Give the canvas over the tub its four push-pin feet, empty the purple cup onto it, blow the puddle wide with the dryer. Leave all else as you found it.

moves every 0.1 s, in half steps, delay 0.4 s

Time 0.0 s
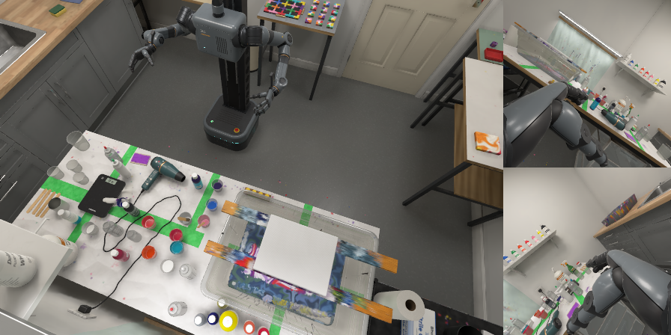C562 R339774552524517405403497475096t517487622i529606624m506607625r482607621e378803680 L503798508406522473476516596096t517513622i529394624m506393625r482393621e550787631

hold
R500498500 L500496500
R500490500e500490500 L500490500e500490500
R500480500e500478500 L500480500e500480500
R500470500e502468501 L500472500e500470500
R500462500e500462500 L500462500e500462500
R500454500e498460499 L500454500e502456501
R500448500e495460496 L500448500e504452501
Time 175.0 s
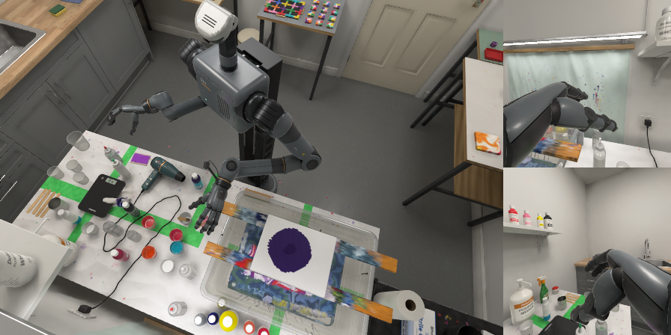C562 R357745421453561437413455521076t517500624i528592625m506593625r483593621e462760502 L454746324437561453479545587092t533501625i529397624m506388624r481386618e563748391

Rt553545489i503531488m500525498r498519497
Rt553569470i505541478m500546487r497532492
Rt522580455i504534477m500544482r496538483
Rt492564459i502521483m500530483r497532480
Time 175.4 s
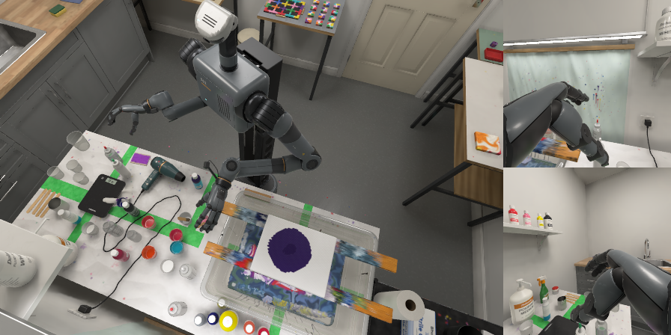C562 R357745421453561437413455521076t520502624i528594625m506594625r483593621e462760502 L454746324437561452479545587096t517513622i529398625m506393625r482393621e563748391

Ri501510490m500513489
Rt490511494i500503497m500503497r499509492
Rt494499505i499493507m500477514r501493506
Rt492490513i498483515m500421514r505452521
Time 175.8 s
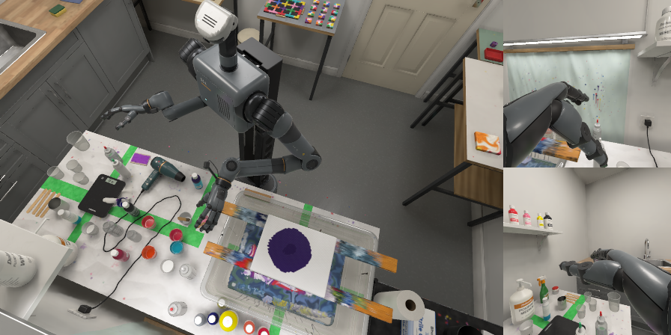C562 R357745421453561437413455521053t580565599i532633606m506636616r480623614e462760502 L454746324437561452479545587096t517513622i529398625m506393625r482393621e563748391

Rt482484516i497478518m500396476r508407501
Rt476482514i497477515m500419448r507407455
Rt482487507m500465449r504442443
Ri499490505r501484460
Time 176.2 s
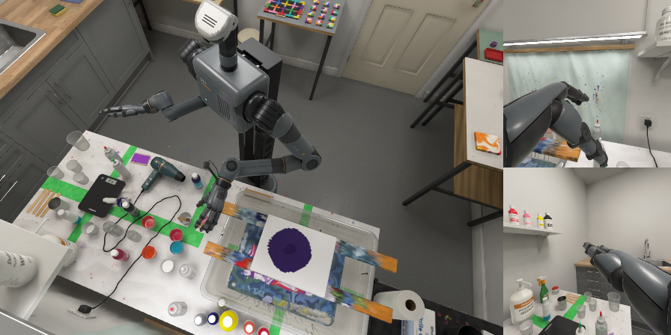C562 R357745421453561437413455521027t564599577i533640599m506644609r479641601e462760502 L454746324437561452479545587096t517513622i529398625m506393625r482393621e563748391

Rt496496500m500499493
Rt497498501m500500494r500501494
R493492499506490505500m500501495e463504532 L490506513502502497500
R481478498519474512500t499499500r500501496e397500580 L475518536505506491500
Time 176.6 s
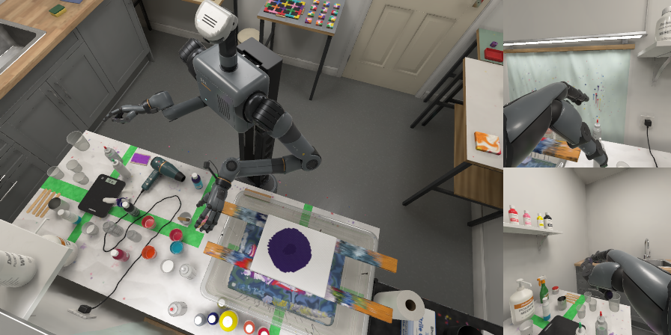C562 R357745421453561437413455521000t540581594i530614619m506540576r487537575e462760502 L454746324437561452479545587096t517513622i529398625m506393625r482393621e563748391

R471468495526462518500e361484600 L461526553504510488500
R467464497530458521500 L455528561505512486500
R470464497531458519500 L456530560507512488500
R473462492531458519500 L463530555507510488500e470520497
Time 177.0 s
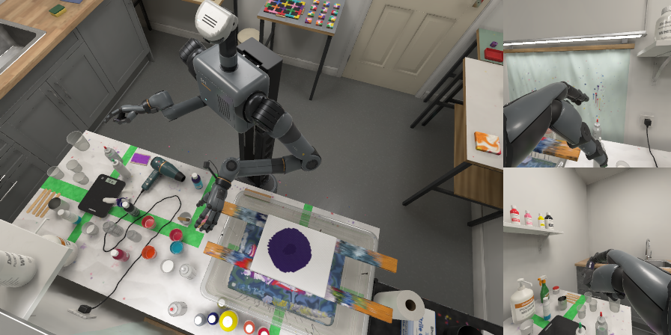C562 R357744421454562437413453518000t536578595i530610621m506540566r487537561e459760504 L454747324437562453480545587096t517513622i529398625m506393625r482393621e563748390

R475464490530458521500 L464530553508510486500e468520495
R472466493530460521500 L461530556508512486500e464522497
R470468497531460519500 L460530558507512488500e463522502
R470468497531458519500 L457530558507510488500e461524505
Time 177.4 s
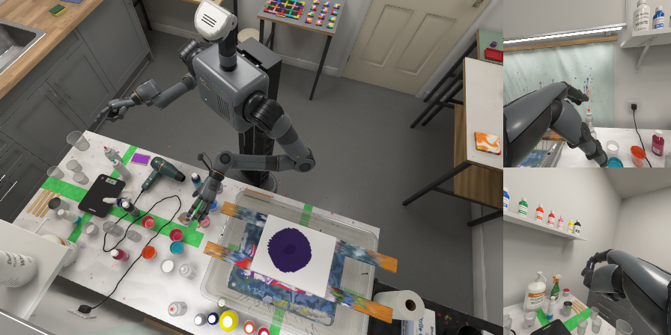C562 R349737421464570438421442481000t535577594i530610621m506540565r487537559e430753525 L445753337440570461491543590096t517513622i529398625m506393625r482393621e558752390

R470468497529460518500 L460528555507510488500e458522505
R471468498529462518500 L462528552507512488500e459520506
R474470498526466515500e469340484 L468526548509510489500e463516509
R479476494520472513500e480388474 L474522540507508491500
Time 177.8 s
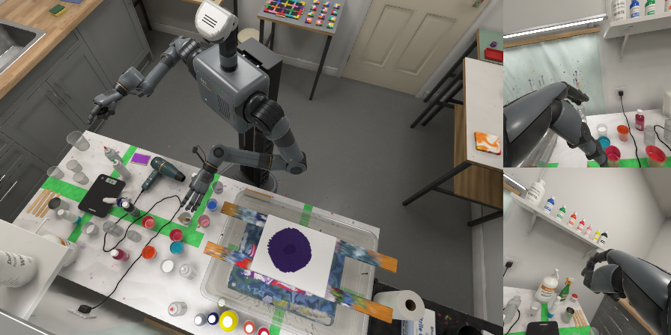C562 R343729420471578445441440445000t536577594i530610621m506540565r487537559e406726540 L436760350444577469502538592096t517513622i529398625m506393625r482393621e550757390

R481478495516478512500e486432476 L478516531503506492500
R480480497517480511500e483464476 L478514528503506492500
R477476497522474514500e477482474 L473520538505508491500
R472472496526464518500e469484465 L465526549506510489500
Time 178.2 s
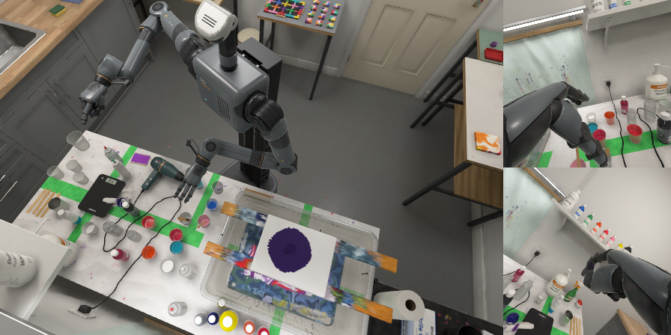C562 R336722420475586455469449420000t536577594i530610621m506540565r487537559e395688541 L428767362450583477512533594096t517513622i529398625m506393625r482393621e541761391

R471468495529460518500 L460530555507510488500
R471466495531460519500 L459530556507510488500
R472468496529462518500 L459530556507510488500
R478472496525468514500 L459528556509512489500e449506506
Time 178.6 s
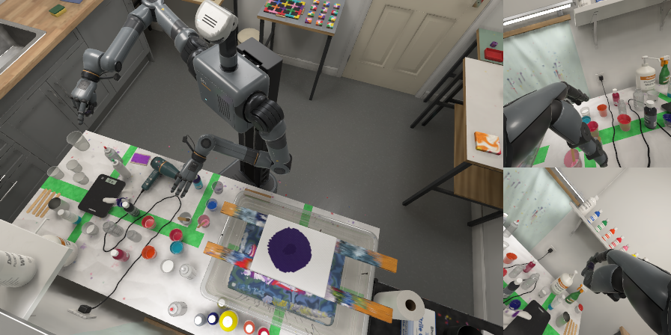C562 R332717418475589462489458410000t536577594i530610621m506540565r487537559e390678536 L423771370454587482519529594096t517513622i529398625m506393625r482393621e535764393

R484478498517476511500 L461530556508512486500e447502484
R488486499512482507500 L461530556507510488500e446502488
R493492499506490505500 L459530556507510488500e450502509
R497498500503498502500 L459530556508512486500e450500522
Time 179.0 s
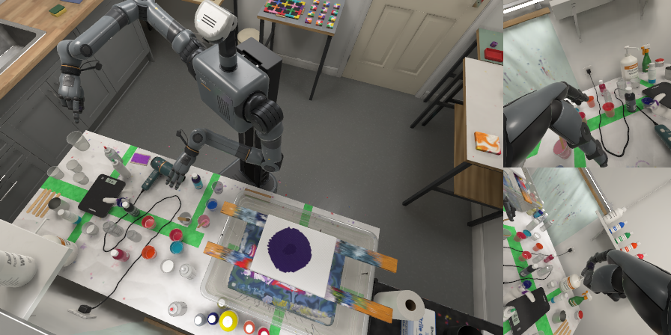C562 R325709418472592474525481405000t536577594i530610621m506540565r487537559e383665521 L413778384463592491529521593096t517513622i529398625m506393625r482393621e522767397

L460530558507512488500e452498523
L461532556506510489500e454496523
L462536549506508489500e456494517
L464540543507508491500e454492497
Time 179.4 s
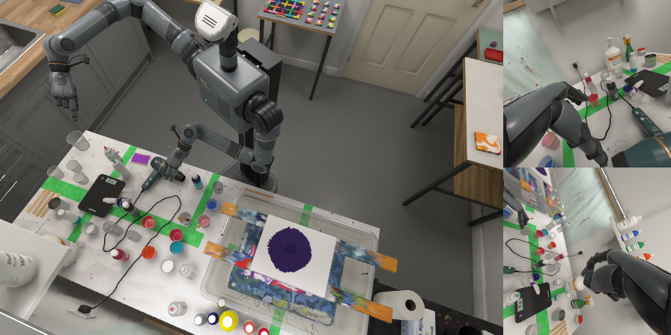C562 R323706417470593478537490408000t536577594i530610621m506540565r487537559e383661517 L405785395470595498537514592096t517513622i529398625m506393625r482393621e513767397

L465544539506508492500e453490476
L466548534505506494500e451486469
L471554528504504495500e453484466
L476564517e459484465
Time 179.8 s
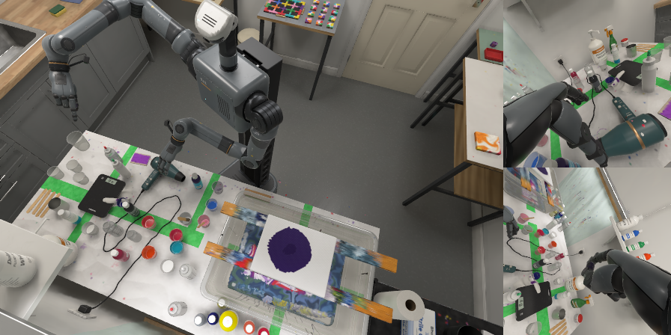C562 R323706417470593478536490407000t536577594i530610621m506540565r487537559e383661517 L396793409480598505546505589096t517513622i529398625m506393625r482393621e500766401

L485550506e473488476
L494522501e490494490
hold
hold
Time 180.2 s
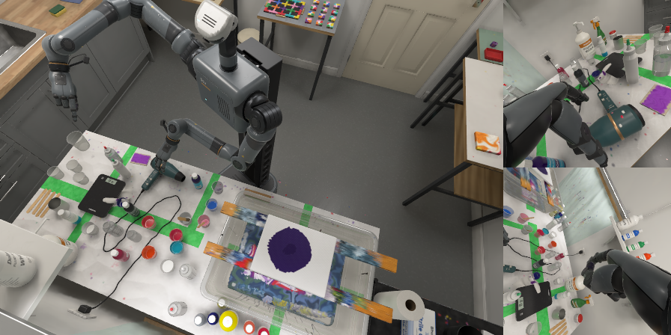C562 R323706417470593478536490407000t536577594i530610621m506540565r487537559e383661517 L389805416485599508549500587096t517513622i529398625m506393625r482393621e489762394

hold
hold
L496534492e491494483
L493566487500502500500e484492478
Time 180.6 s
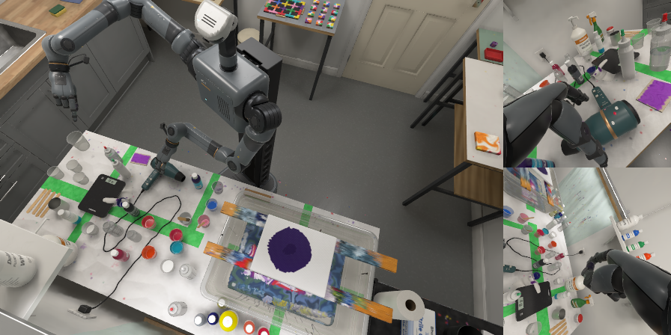C562 R323706417470593478536490407000t536577594i530610621m506540565r487537559e383661517 L388810416485599509549500587096t517513622i529398625m506393625r482393621e488761393

L494576482e484492485
L494570488e479488484
L496560492e477486484
L499548494500502500500e479486488
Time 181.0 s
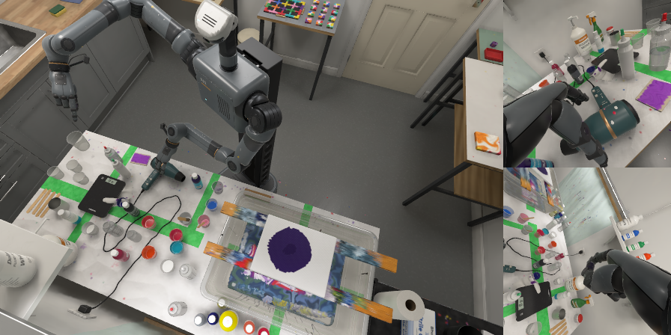C562 R323706417470593478536490407000t536577594i530610621m506540565r487537559e383661517 L387815415485599508550500587096t517513622i529398625m506393625r482393621e486761390

L500540497e481488492
L500534497e481488495
L501520498e487494497
hold
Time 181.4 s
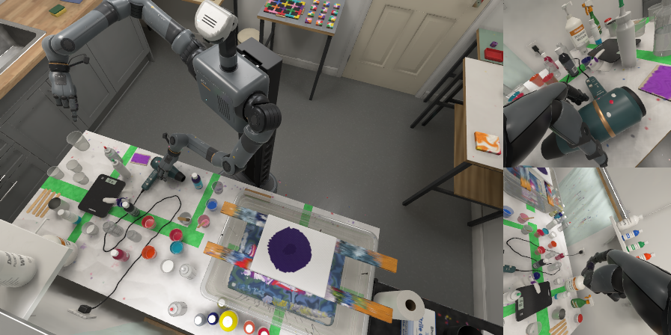C562 R323706417470593478536490407000t536577594i530610621m506540565r487537559e383661517 L386828413485599509550500586096t517513622i529398625m506393625r482393621e482759388

hold
Li500496499
L500500500t500496501i500498499m500503500r500503500
Lm500505500r500505500
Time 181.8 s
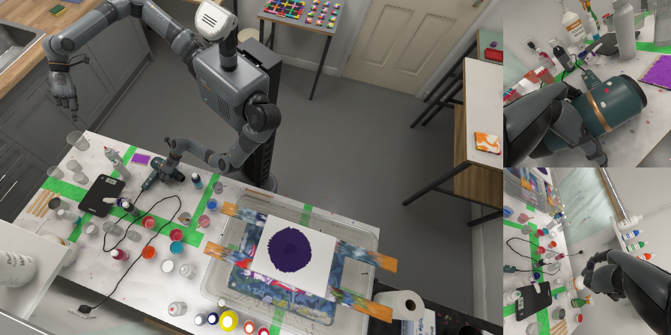C562 R323706417470593478536490407000t536577594i530610621m506540565r487537559e383661517 L386835413485599509551500586096t517514622i529397625m506393625r482393621e479756387

Lm500505500r500505500
Lt500498501i500499500m500505500r500505500
Lm500505500r500505500
Lm500505500r500505500
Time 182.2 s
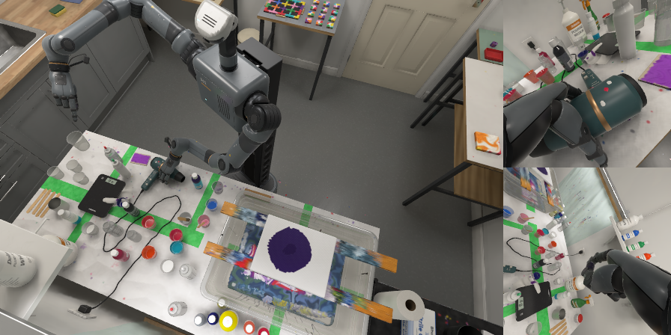C562 R323706417470593478536490407000t536577594i530610621m506540565r487537559e383661517 L386835413485599509551500586096t517513622i529395624m506394625r482394621e479756387

Lm500505500r500505500
Lm500505500r500505500
Lm500505500r500505500
Lm500505500r500505500
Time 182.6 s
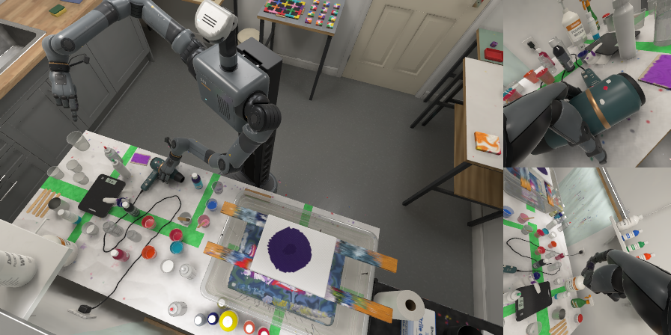C562 R323706417470593478536490407000t536577594i530610621m506540565r487537559e383661517 L386835413485599509551500586096t517509623i529394623m506401625r483402621e479756387

Lm500505500r500505500
Lm500505500r500505500
Lm500505500r500505500
Lm500505500r500505500
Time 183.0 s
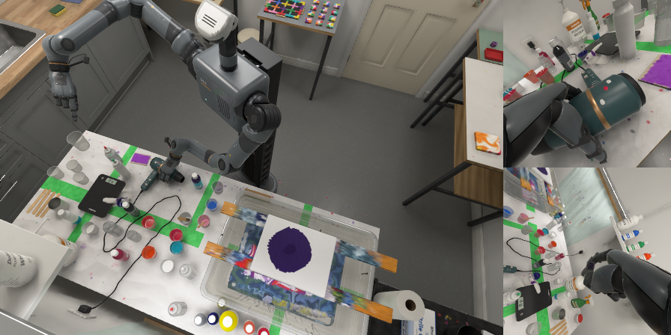C562 R323706417470593478536490407000t536577594i530610621m506540565r487537559e383661517 L386835413485599509551500586093t517510623i529394624m506406625r483407621e479756387

Lm500505500r500505500
Lm500505500r500505500
Lm500505500r500505500
Lm500505500r500505500
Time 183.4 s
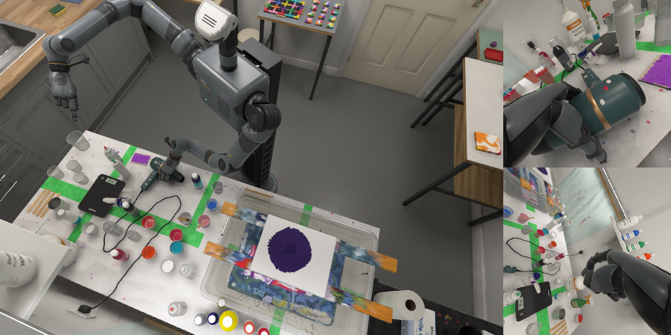C562 R323706417470593478536490407000t536577594i530610621m506540565r487537559e383661517 L386835413485599509551500586090t517510623i529394624m506413625r484414621e479756387

Lt500486503i500506502m500503499r499492500
Lt501461503i499520505m500509498
Lt503438495i498533504m500515496
Lt504438489i497535502m500519494
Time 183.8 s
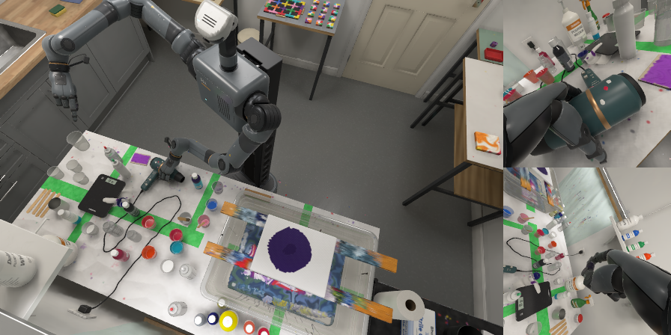C562 R323706417470593478536490407000t536577594i530610621m506540565r487537559e383661517 L386835413485599509551500586087t517510623i529394624m506418625r484419621e479756387

L500498497i498532502m500521494
L500492497t506447489i498529501m500522493
L499482494e495492481
L499466489t507451490i498529501e490486464
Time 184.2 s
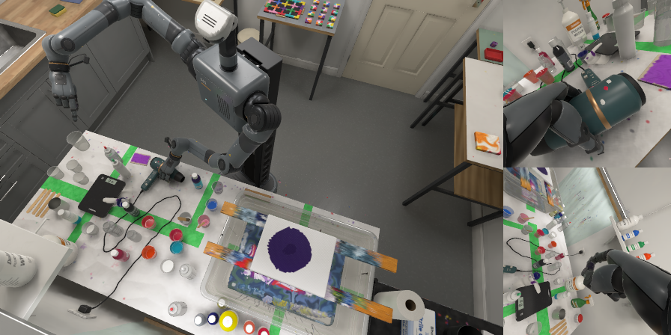C562 R323706417470593478536490407000t536577594i530610621m506540565r487537559e383661517 L386835413485599509551500586071t516497625i528401626m506419624r484412621e479756387

L499452482e498486458
L500438474e505488458
L499436472e508490461
L499460482
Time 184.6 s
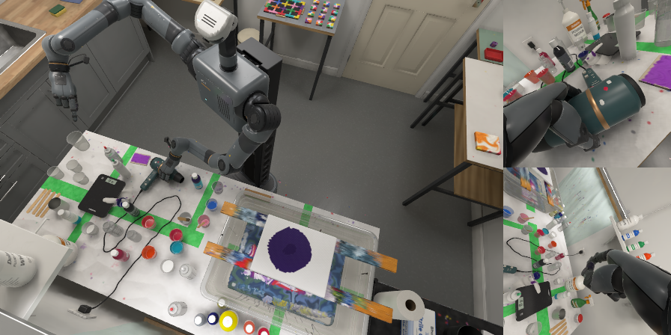C562 R323706417470593478536490407000t536577594i530610621m506540565r487537559e383661517 L386833412486599509551500586061t514489625i528405626m506418625r484411621e478755383

L501486493
L500496500
hold
hold
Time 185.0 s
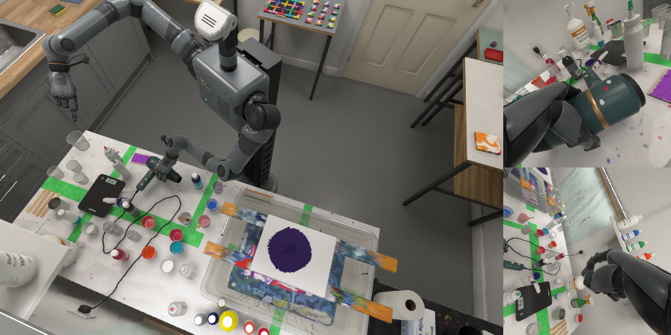C562 R323706417470593478536490407000t536577594i530610621m506540565r487537559e383661517 L386821407485599509551500586061t515489625i528406626m506418625r484411621e479753375

Lt508451490i498527502m500523494
L501494496498500503500
L490474477495500506500
L476452456491502508500
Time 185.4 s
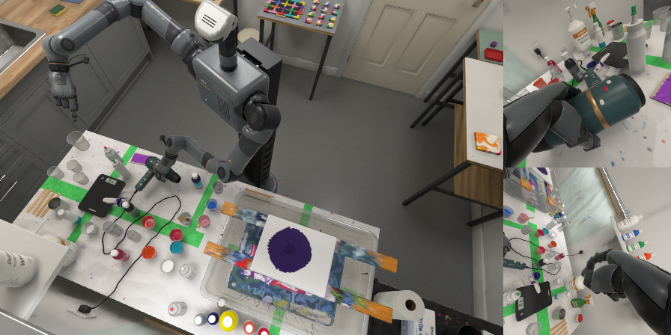C562 R323706417470593478536490407000t536577594i530610621m506540565r487537559e383661517 L386821406486599509551499586061t515489625i528406626m506418625r484411621e479753375

L472440445488504509500
L473442443488504509500e495474461
L470444444490506510500e495472461
L470444444491506508500e495474464
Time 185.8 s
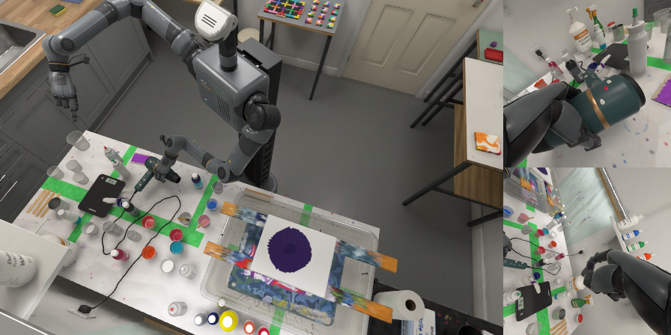C562 R323706417470593478536490407000t536577594i530610621m506540565r487537559e383661517 L385819404484598507551502586063t516490625i528403626m506418625r484411621e479752374

L473446441492506507500e497474465
L471448439494506508500e499474466
L470448438494506508500e497472468
L471450437494506505500e496472469
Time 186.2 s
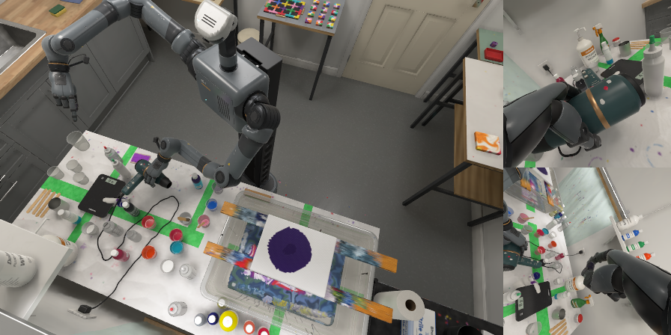C562 R323706417470593478536490407000t536577594i530610621m506540565r487537559e383661517 L378807392478598500554512583063t516490625i528403626m506418625r484411621e478747366

L475448438495504504500e499470469
L478444440496504505500
L481442440496506505500t507450490i498530502m500521494
L484442439496506505500
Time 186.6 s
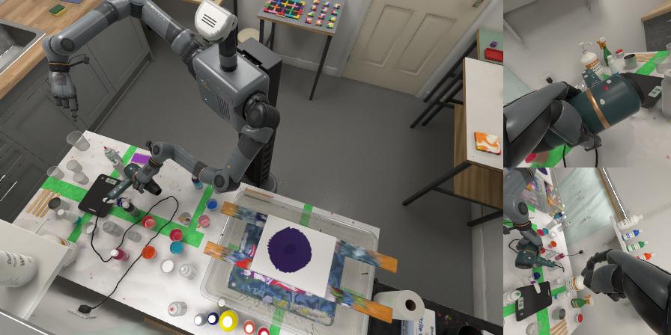C562 R323706417470593478536490407000t536577594i530610621m506540565r487537559e383661517 L370794377473596496557519580063t516490625i528403626m506418625r484411621e477740357

L485444438496504505500
L486448436496504505500e504466472
L486454431
L487462426496502505500
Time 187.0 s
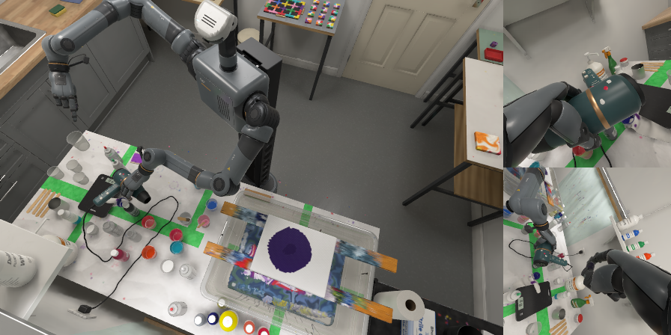C562 R323706417470593478536490407000t536577594i530610621m506540565r487537559e383661517 L365785365472596495560522577063t516490625i528403626m506418625r484411621e478735352

L488468425495500504500
L488472427495500504500
L493482454
hold
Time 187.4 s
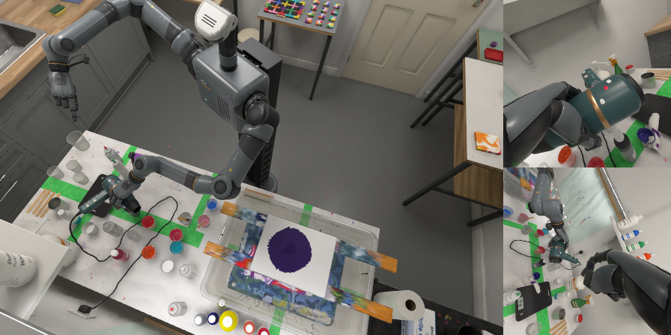C562 R323706417470593478536490407000t536577594i530610621m506540565r487537559e383661517 L361773348469595494562525574063t517490625i528403626m506418625r484411621e480727345

hold
hold
hold
hold
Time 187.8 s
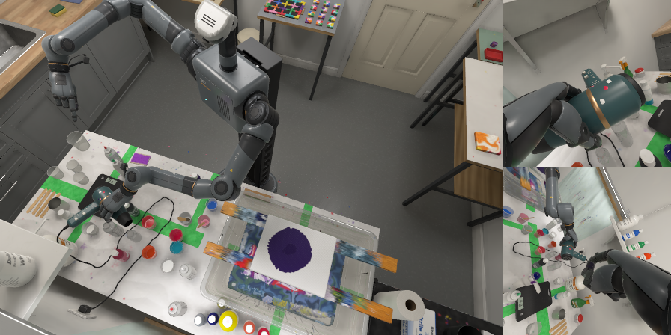C562 R323706417470593478536490407000t536577594i530610621m506540565r487537559e383661517 L359769336468594492562528574063t517490625i528403626m506418625r484411621e480724343

L503498502
hold
hold
hold
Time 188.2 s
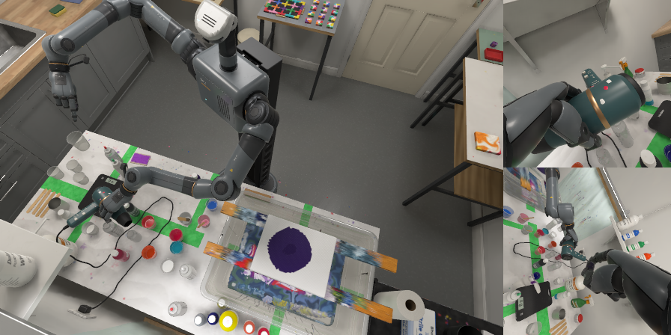C562 R323706417470593478536490407000t536577594i530610621m506540565r487537559e383661517 L359769336468594491562528574063t517490625i528403626m506418625r484411621e480724343

hold
L490494520505502516500e502508501
L481490538509502527500
L483486548506498528500i498529502m499521495
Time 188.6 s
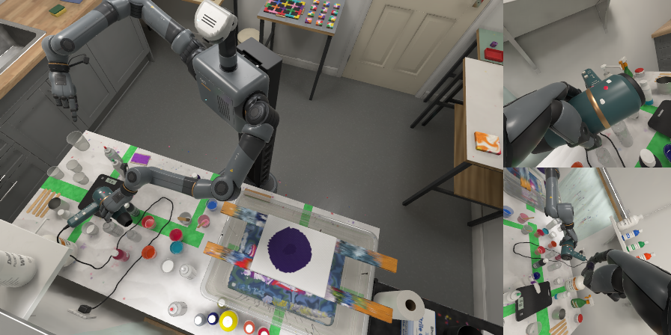C562 R323706417470593478536490407000t536577594i530610621m506540565r487537559e383661517 L359769336468594491562528574063t517490625i528403626m506418625r484411621e480725343

L492478549499494524500
L505474555491488518500i498529502m499521495
L513468558485484513500i499529502m499521495
L520464559480480510500i499529502m499521495e480514522
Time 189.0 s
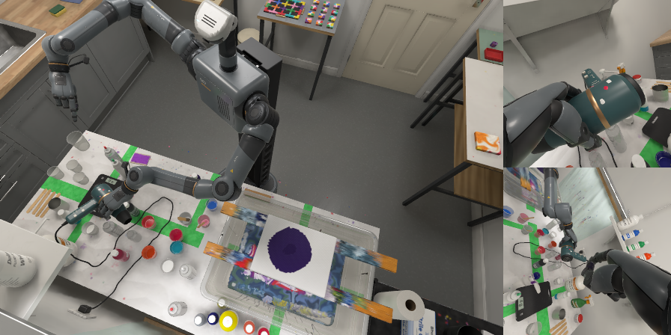C562 R323706417470593478536490407000t536577594i530610621m506540565r487537559e383661517 L357769340459591495559531574063t517490625i528403626m506418625r484411621e480727344

R504498501 L526462561477476507500i499529502m499521495e472510526
R510498497500498500500 L528460562475474506500i499529502e465508531
R516498495 L529460563475474506500i499529502
R525498491 L530462562476476504500i499529502
